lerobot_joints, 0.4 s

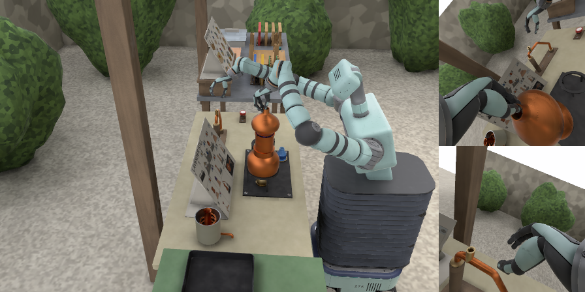R joints 94 61 -38 62 99 -75 50, 766 -281 1000, 17 41 -89, 98 -8 15, 35, tips 13 15 104, 18 64 105, 4 63 105. L joints 132 53 -62 88 137 -122 95, 536 53 1115, -15 3 -99, -95 26 15, 0, tips 13 -35 104, 18 -43 106, 3 -44 105. Torso joints 105. Base. Camera 572 1501 1922, 9 -82 -57, -100 -9 -2
{"right_j1.pos": 93.7, "right_j2.pos": 61.0, "right_j3.pos": -38.0, "right_j4.pos": 61.7, "right_j5.pos": 98.8, "right_j6.pos": -75.3, "right_j7.pos": 50.4, "right_grip.pos": 44, "right_thumb_x.pos": 12.6, "right_thumb_y.pos": 15.3, "right_thumb_z.pos": 104.3, "right_index_x.pos": 18.1, "right_index_y.pos": 63.7, "right_index_z.pos": 104.8, "right_middle_x.pos": 3.8, "right_middle_y.pos": 63.0, "right_middle_z.pos": 105.2, "left_j1.pos": 131.9, "left_j2.pos": 52.8, "left_j3.pos": -61.6, "left_j4.pos": 87.9, "left_j5.pos": 137.1, "left_j6.pos": -122.1, "left_j7.pos": 95.1, "left_grip.pos": 0, "left_thumb_x.pos": 12.7, "left_thumb_y.pos": -34.8, "left_thumb_z.pos": 104.4, "left_index_x.pos": 18.2, "left_index_y.pos": -43.3, "left_index_z.pos": 105.8, "left_middle_x.pos": 3.2, "left_middle_y.pos": -44.2, "left_middle_z.pos": 105.2, "t1.pos": 105.0, "forward.pos": 0.0, "left.pos": 0.0, "turn_left.pos": 0.0}

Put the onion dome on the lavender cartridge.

{"right_j1.pos": 93.6, "right_j2.pos": 61.0, "right_j3.pos": -38.0, "right_j4.pos": 61.8, "right_j5.pos": 98.8, "right_j6.pos": -75.3, "right_j7.pos": 50.5, "right_grip.pos": 44, "right_thumb_x.pos": 12.6, "right_thumb_y.pos": 15.3, "right_thumb_z.pos": 104.0, "right_index_x.pos": 18.0, "right_index_y.pos": 63.7, "right_index_z.pos": 104.8, "right_middle_x.pos": 4.1, "right_middle_y.pos": 62.7, "right_middle_z.pos": 105.2, "left_j1.pos": 130.4, "left_j2.pos": 53.4, "left_j3.pos": -61.5, "left_j4.pos": 90.2, "left_j5.pos": 135.8, "left_j6.pos": -120.7, "left_j7.pos": 95.4, "left_grip.pos": 0, "left_thumb_x.pos": 21.3, "left_thumb_y.pos": -63.5, "left_thumb_z.pos": 88.5, "left_index_x.pos": 15.4, "left_index_y.pos": -21.8, "left_index_z.pos": 94.7, "left_middle_x.pos": 3.9, "left_middle_y.pos": -38.3, "left_middle_z.pos": 102.0, "t1.pos": 105.1, "forward.pos": 0.0, "left.pos": 0.1, "turn_left.pos": 0.0}
